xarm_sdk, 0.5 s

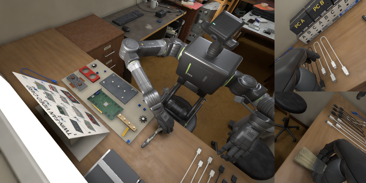R 468 25 820, -8 0 -100, -1 100 0, 32, tips 16 24 124, 21 72 125, 4 71 125, -13 68 121, -28 69 109. L 421 282 957, 0 0 -100, -100 0 0, 96, tips 15 12 123, 21 -106 124, 4 -106 125, -13 -107 122, -28 -104 102. Base. Camera 829 60 1531, -48 -33 -81, -66 75 9
right.set_servo_cartesian([468.3, 25.5, 820.3, 179.9, -4.7, -179.5])
right.set_gripper_position(286)
right.move_thumb(16.4, 24.5, 123.9)
right.move_index(20.7, 72.4, 125.1)
right.move_middle(3.8, 71.1, 125.3)
right.move_ring(-13.0, 68.1, 121.4)
right.move_little(-27.6, 68.7, 109.4)
left.set_servo_cartesian([420.6, 281.8, 956.9, 179.8, -0.1, -90.0])
left.set_gripper_position(850)
left.move_thumb(15.1, 12.0, 123.1)
left.move_index(21.1, -105.7, 124.2)
left.move_middle(4.0, -106.2, 125.3)
left.move_ring(-12.5, -106.9, 121.5)
left.move_little(-28.1, -104.4, 102.2)
base.move(0.0, 0.0, 0.0)

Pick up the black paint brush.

right.set_servo_cartesian([468.2, 25.7, 863.1, 179.9, -4.8, -179.6])
right.set_gripper_position(153)
right.move_thumb(16.7, 52.3, 115.1)
right.move_index(20.5, 54.7, 121.0)
right.move_middle(4.7, 58.8, 122.3)
right.move_ring(-12.1, 63.8, 120.2)
right.move_little(-27.6, 67.4, 109.4)
left.set_servo_cartesian([419.9, 282.2, 957.3, 179.9, 0.0, -90.0])
base.move(-0.1, -0.1, 0.0)
